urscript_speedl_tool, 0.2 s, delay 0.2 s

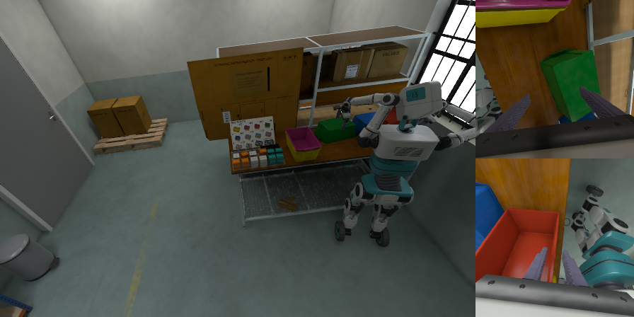R 1345 1092 1507, -58 82 3, -4 1 -100, 40. L 816 1063 1646, 6 94 34, -4 -33 94, 128. Base. Camera 2202, -6 64 76, 100 9 0

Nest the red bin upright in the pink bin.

speedl(in_tool([-0.003, -0.002, 0.092, 0.00, 0.00, 0.00]), a=5) # right
rq_move(176) # right
speedl(in_tool([0.000, 0.000, 0.000, 0.00, 0.00, 0.00]), a=5) # left
rq_move(0) # left
set_base([0.000, 0.000, 0.00])
